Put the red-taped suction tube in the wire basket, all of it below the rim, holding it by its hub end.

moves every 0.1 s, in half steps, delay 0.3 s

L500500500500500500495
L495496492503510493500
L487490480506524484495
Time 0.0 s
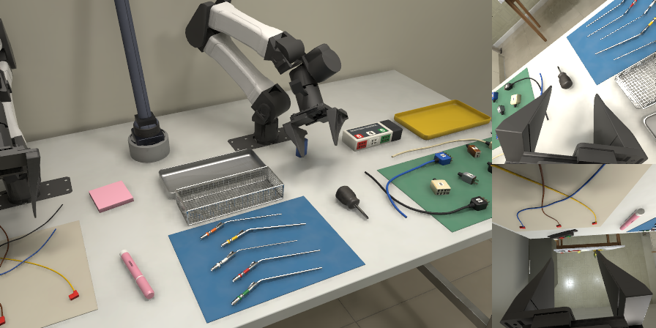C534 R399627394537556426586510551075 L538629454523567430414547517075

L479484463509542473500
L473480451511556465496
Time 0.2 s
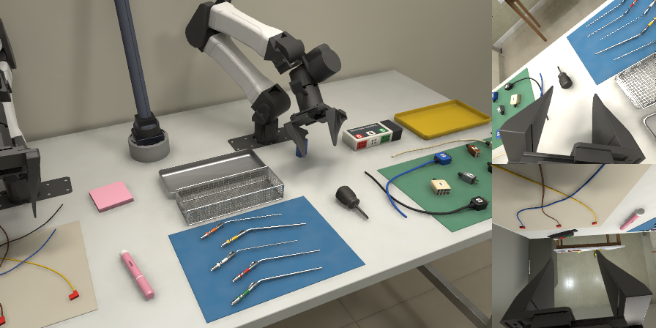C534 R399627394537556426586510551075 L538629454522568430415548520070

L471482443512562459500
L470484441511566458495
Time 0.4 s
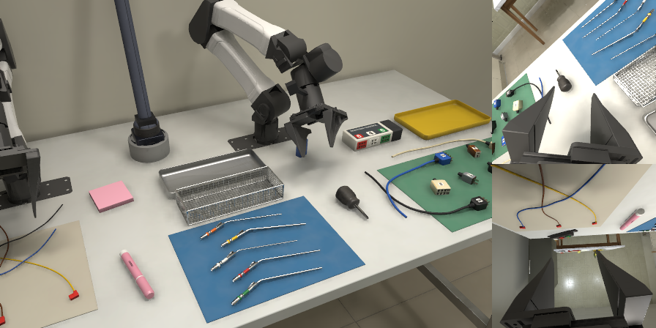C534 R399627394537556426586510551075 L536628451518568429422554532066

L467492440509566459500
L467496440508568457495
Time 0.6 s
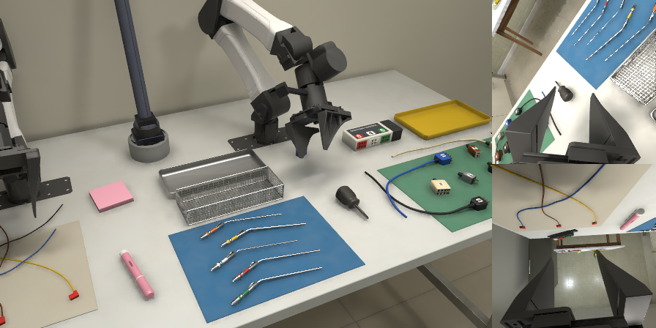C534 R399627394537556426586510551075 L533626445512569429439562550062

L466498439505568456500
L466498439504568457496
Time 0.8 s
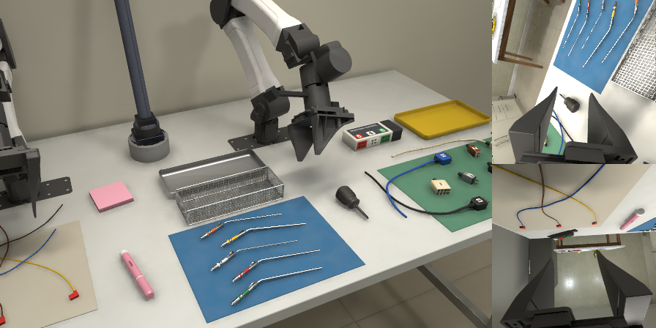C534 R399627394537556426586510551075 L530625440506571429461567563057

L465502437502568458500
L465504437500570460495
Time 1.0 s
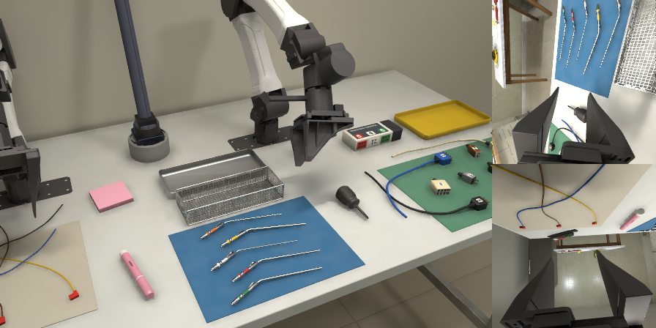C534 R399627394537556426586510551075 L526625434500572430487569571052

L466506439499570461500
L469508439496570460495
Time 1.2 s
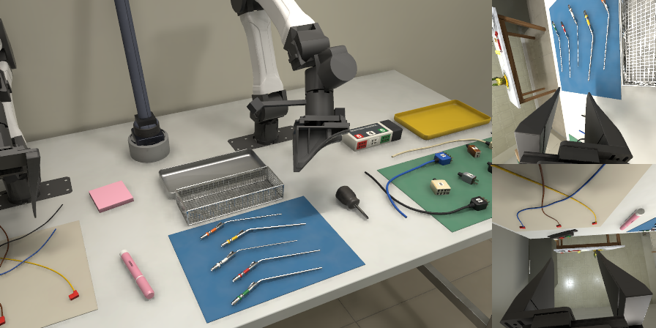C534 R399627394537556426586510551075 L522625428494573432514568572048

L467510440496570460500
L465514442495570463495
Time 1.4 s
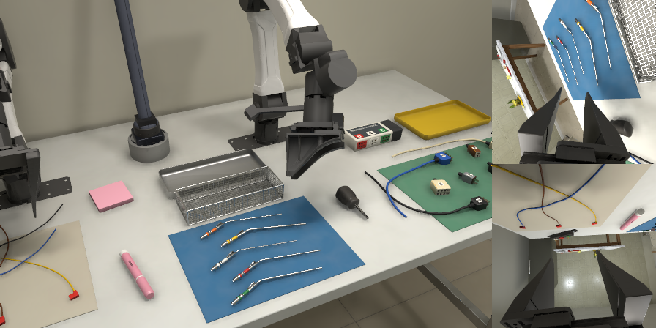C534 R399627394537556426586510551075 L519626422488574434539565565043

L462516444495570463500
L464518447492570462496
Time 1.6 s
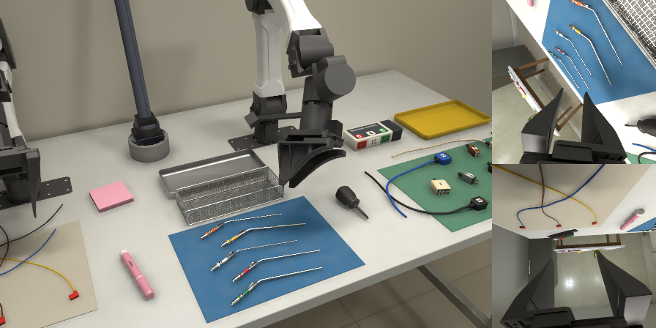C534 R399627394537556426586510551075 L516627416483575436562559552038

L463518450491572463500
L464522447490570466500
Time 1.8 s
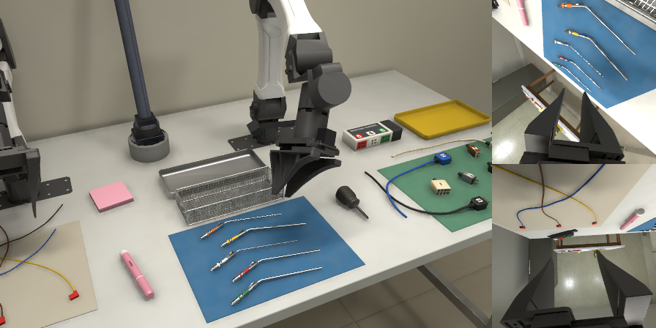C534 R399627394537556426586510551075 L513628410477576439580551533033

L463526445488572467500
L461530446487572468500
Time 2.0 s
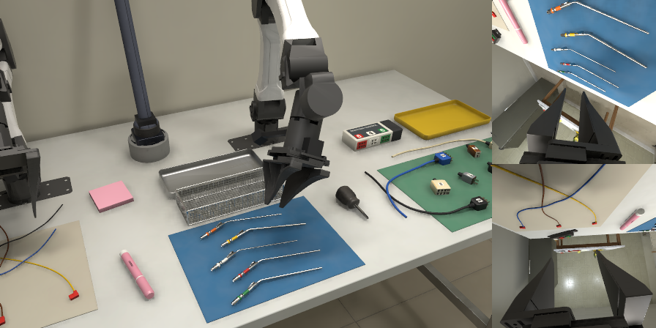C534 R399627394537556426586510551075 L510630405473577442591540511029

L463534450485572469500
L467538452486572471500
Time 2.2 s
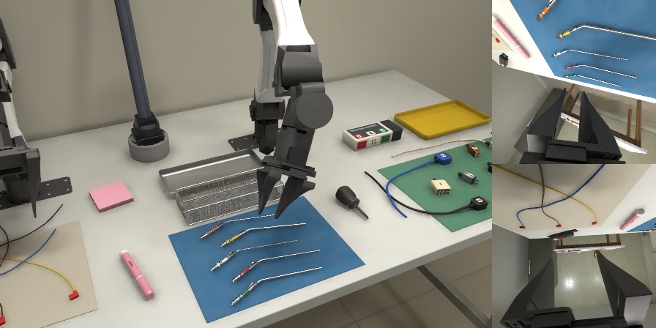C534 R399627394537556426586510551075 L506632399469578446595529487029

L474538462487564475500
L479536475490552480500
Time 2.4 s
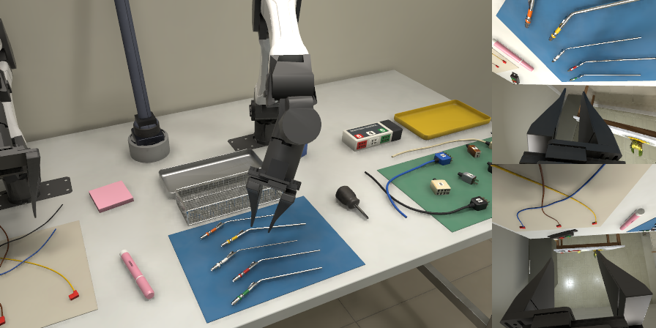C534 R399627394537556426586510551075 L503635394464579450591517462029

L487526487494534487500
hold
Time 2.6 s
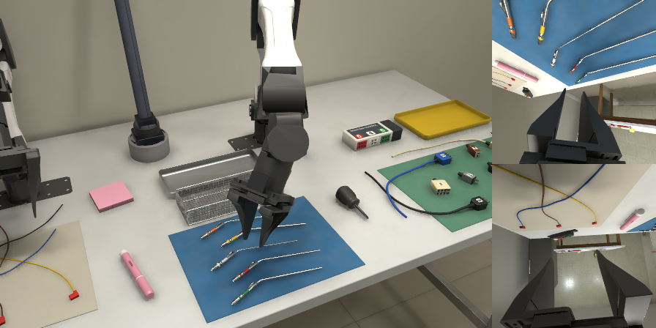C534 R399627394537556426586510551075 L500638389461580454581507442029

L496506498499506498500
hold
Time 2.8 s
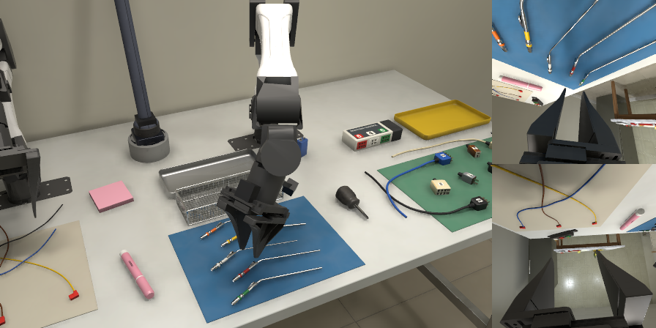C534 R399627394537556426586510551075 L499641388459581457573501432029

hold
L493514504
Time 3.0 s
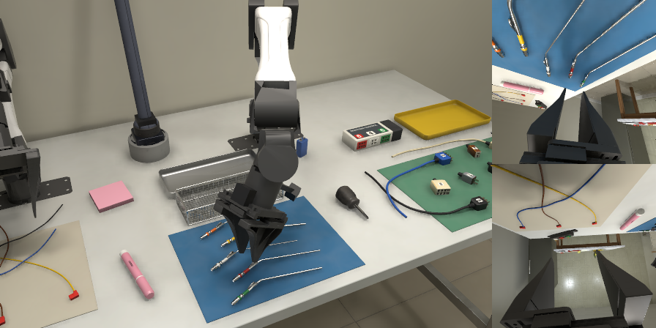C534 R399627394537556426586510551075 L499641388459581457572500431029

L490526506501500502500
L491538508
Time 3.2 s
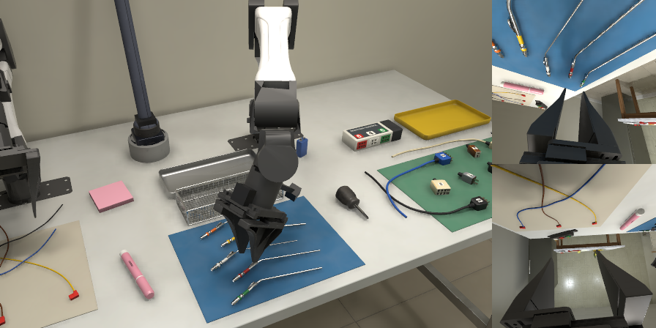C534 R399627394537556426586510551075 L499641388459581457572500430029

L493544504502498503500
L496542500
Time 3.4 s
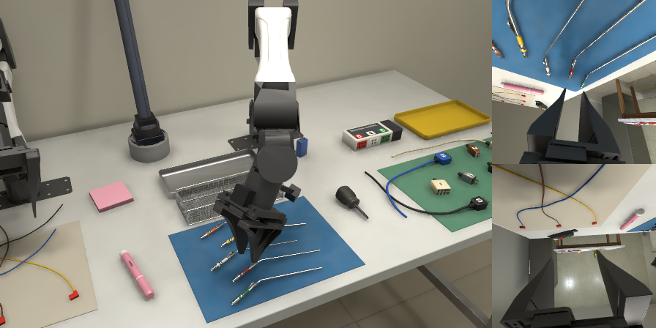C534 R399627394537556426586510551075 L498643388459581458572500430029

L496540500
L497532502
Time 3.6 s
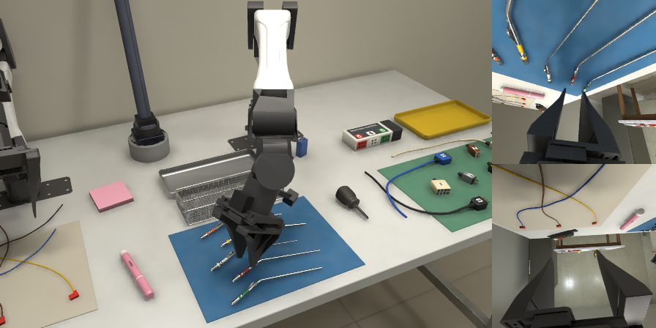C534 R399627394537556426586510551075 L498647389459581458572501431029

L498526504
L497520502
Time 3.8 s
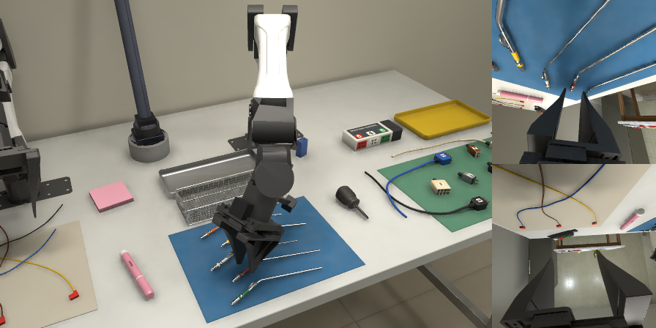C534 R399627394537556426586510551075 L498651388459580457572501431029

hold
L495514503501500502472
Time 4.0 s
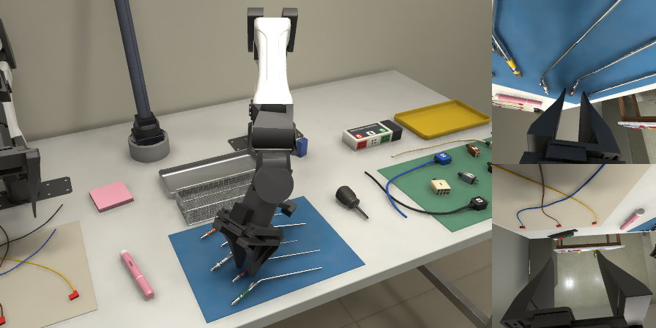C534 R399627394537556426586510551075 L498652389459580457573501431029

hold
hold
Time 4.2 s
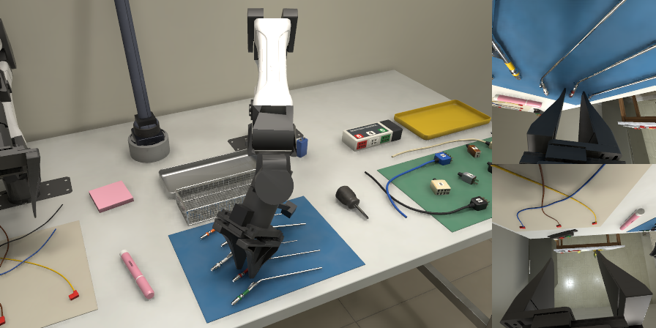C534 R399627394537556426586510551075 L498652389459580457573501431029

hold
L502516499501500497500
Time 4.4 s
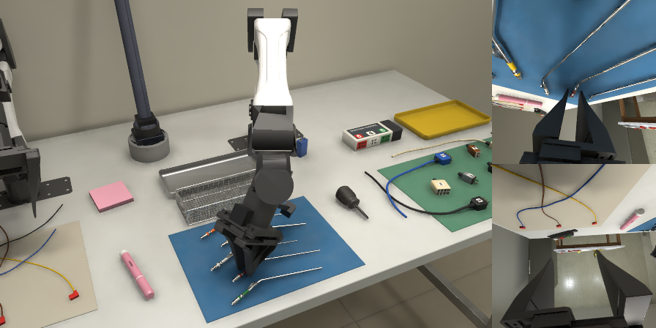C534 R399627394537556426586510551075 L497652389457580457573502431006

hold
hold
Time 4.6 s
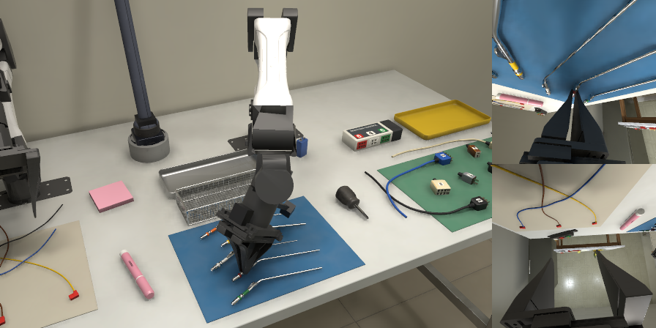C534 R399627394537556426586510551075 L497652389457580457573502431005

L502504499
L502488499
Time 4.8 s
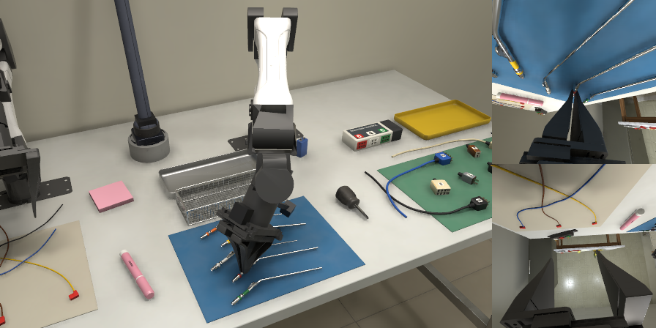C534 R399627394537556426586510551075 L497652389457580458572502431005

L499464503
L495442510
L483424530496502498500
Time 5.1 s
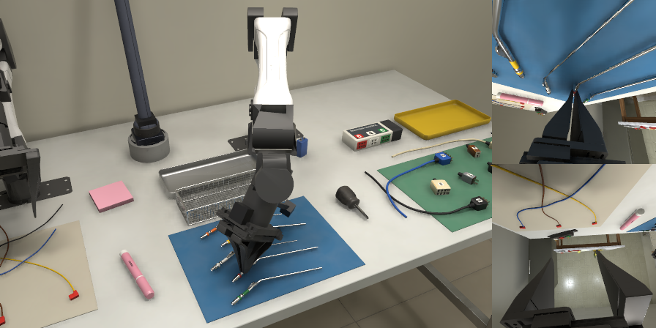C534 R399627394537556426586510551075 L497651389457580458572503431004

L471420552496504498500
L462438574
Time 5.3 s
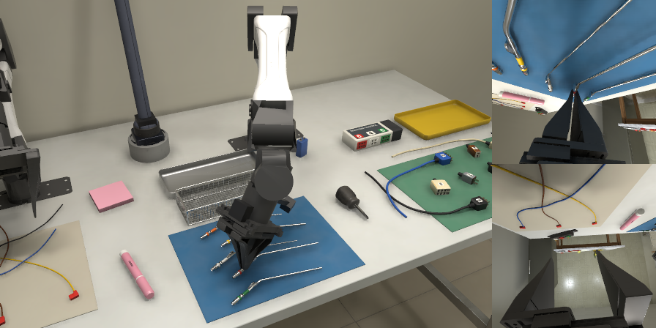C534 R399627394537556426586510551075 L497648391458581459572503431004

L456464592500504500500
L455486604
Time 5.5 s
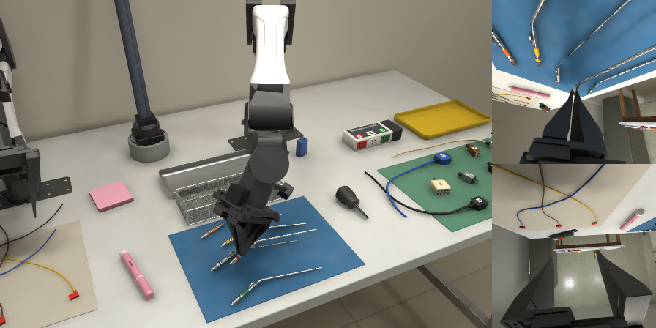C534 R399627394537556426586510551075 L494640395458581459572501430004

L453496606502502499500
L456502599501502497500
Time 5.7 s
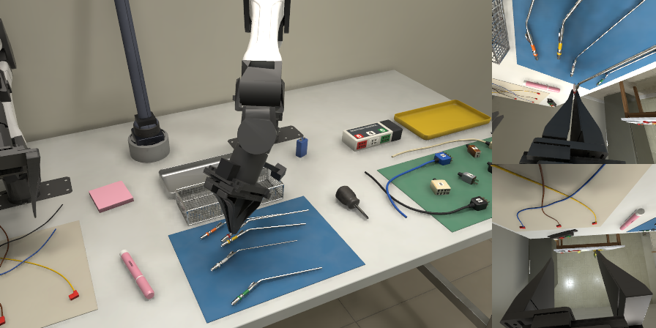C534 R399627394537556426586510551075 L490636403457580459571501429004

L458506591499504498500
L464510577
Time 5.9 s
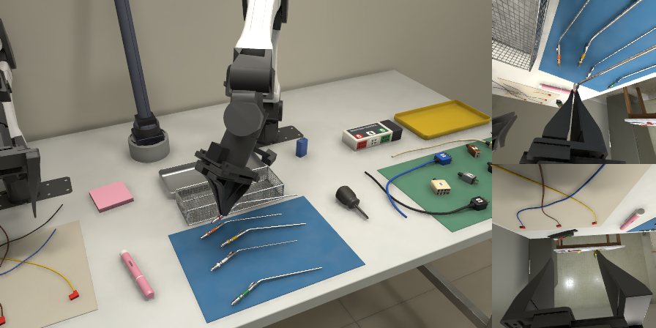C534 R399627394537556426586510551075 L485635414457581460570502429004

L470512564500502500500
L478512547
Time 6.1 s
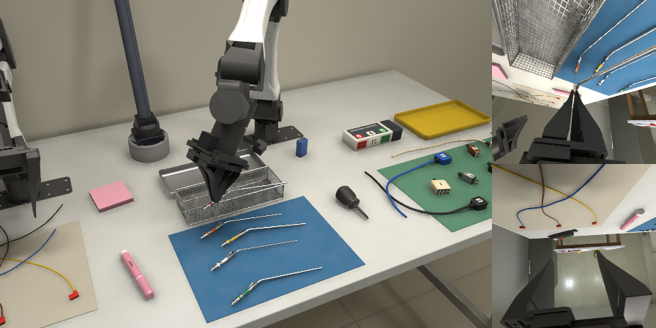C534 R399627394537556426586510551075 L481636423457581461569502428004

L484510531
L492506517
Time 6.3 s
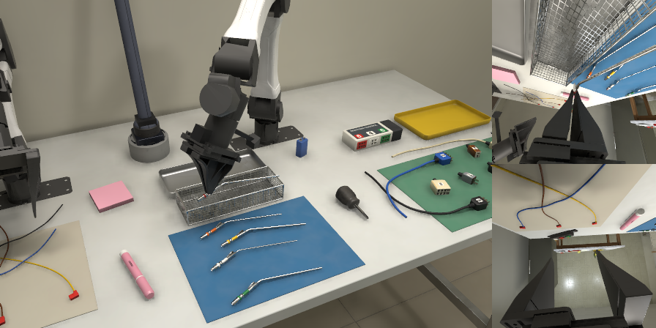C534 R399627394537556426586510551075 L478637430457582462568502427004

hold
hold
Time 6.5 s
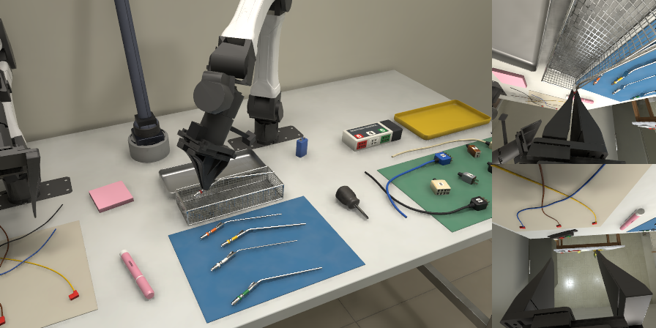C534 R399627394537556426586510551075 L476639434457582462568502427004

hold
L495512496
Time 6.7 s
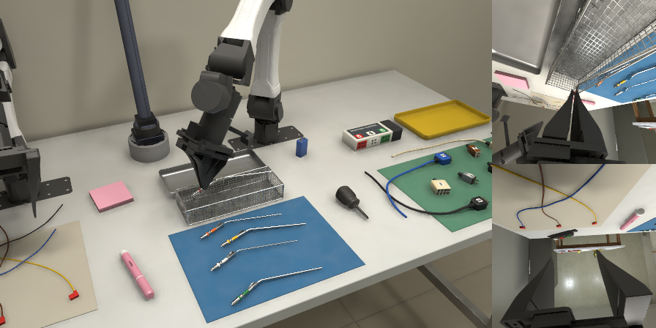C534 R399627394537556426586510551075 L476639435457582462568502427004

L492528491
L493540493
L497544495
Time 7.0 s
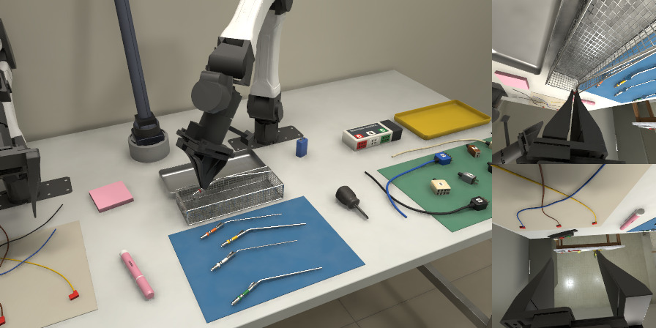C534 R399627394537556426586510551075 L476640434457582462568502427004

L499542498
L500536500
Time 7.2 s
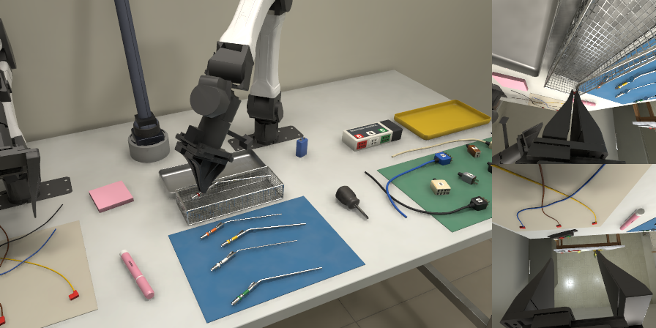C534 R399627394537556426586510551075 L475643434457581461568502427004

L500526500
L498520501
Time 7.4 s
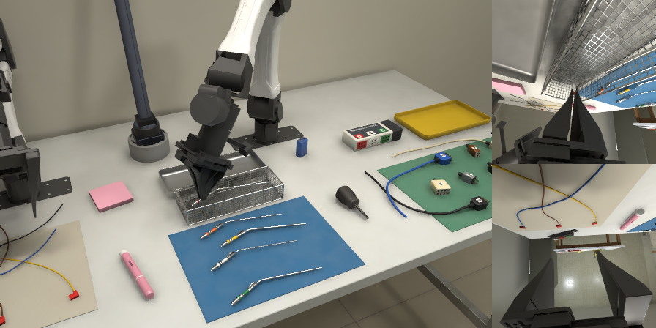C534 R399627394537556426586510551075 L475647433456581462568502427004

L497514499
L500508500
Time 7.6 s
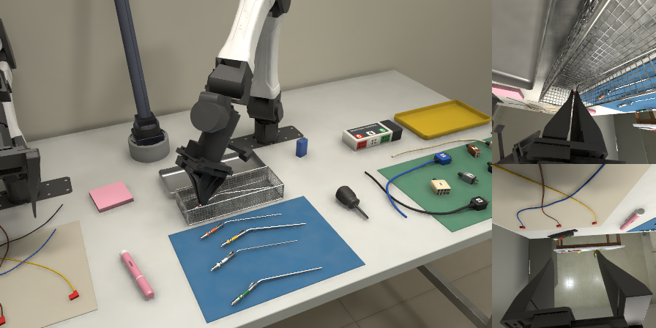C534 R399627394537556426586510551075 L475650433456581461568502427004

hold
hold
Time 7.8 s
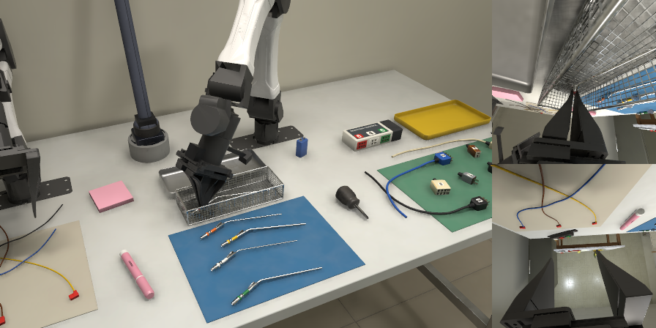C534 R399627394537556426586510551075 L475651433456581461568502427004

L498504501499502498514
L500504500
L500504500500500500500
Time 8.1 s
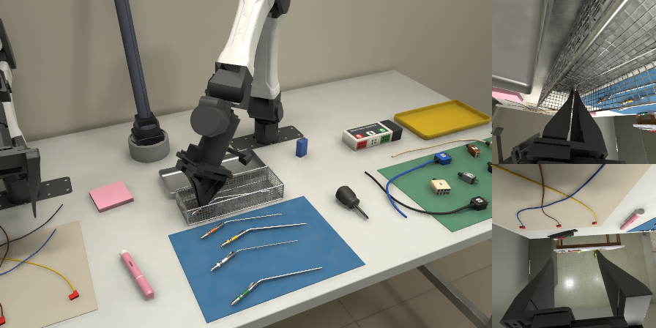C534 R399627394537556426586510551075 L475651433456581461568502427004

hold
L498498501
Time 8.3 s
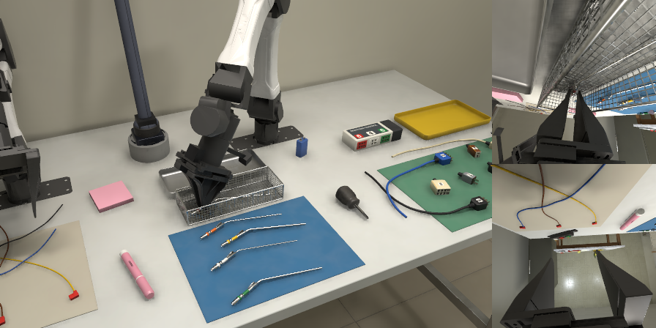C534 R399627394537556426586510551075 L475651433456581461568501426018

L499486503
L498466504
L502442499
L504422500498500501515
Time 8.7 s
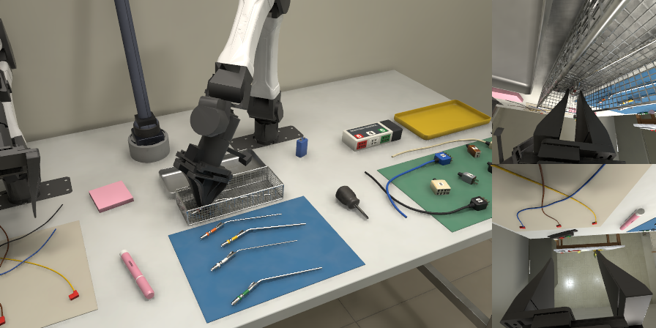C534 R399627394537556426586510551075 L475651433456581461568502427018

L507410507
L513408513500500500517
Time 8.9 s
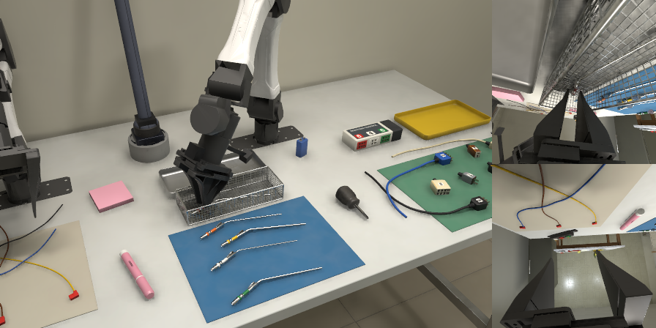C534 R399627394537556426586510551075 L475648434457582462568502427018

L521414518
L523430518
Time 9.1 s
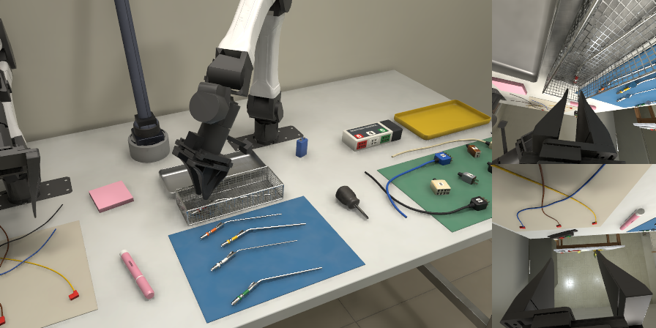C534 R399627394537556426586510551075 L475640434456581462568502427033

L521446518
L515462512
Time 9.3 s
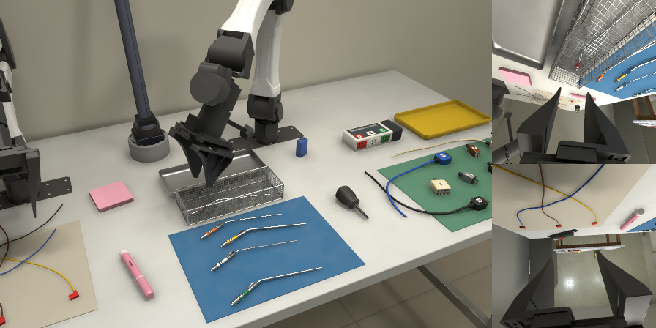C534 R399627394537556426586510551075 L477631435457582462568502427049

L507478507
hold
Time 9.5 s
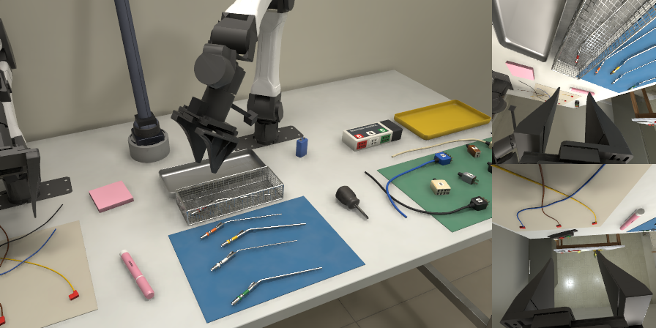C534 R399627394537556426586510551075 L479625437457582462568502427049

L500494500
hold
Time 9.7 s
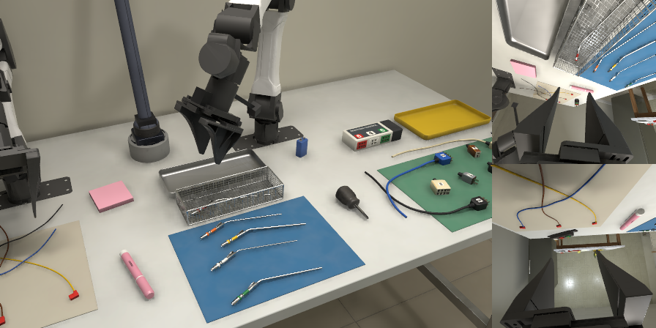C534 R399627394537556426586510551075 L480622438457582462568502427049

hold
hold
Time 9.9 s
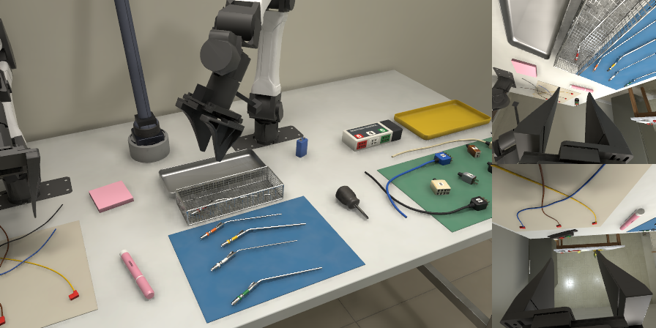C534 R399627394537556426586510551075 L480622438457582462568502427049

hold
hold
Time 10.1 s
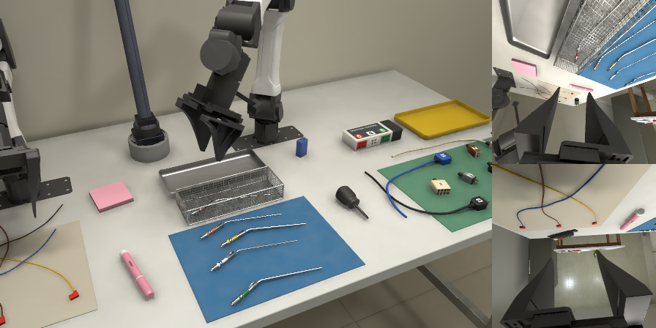C534 R399627394537556426586510551075 L480622438457582462568502427049

hold
hold
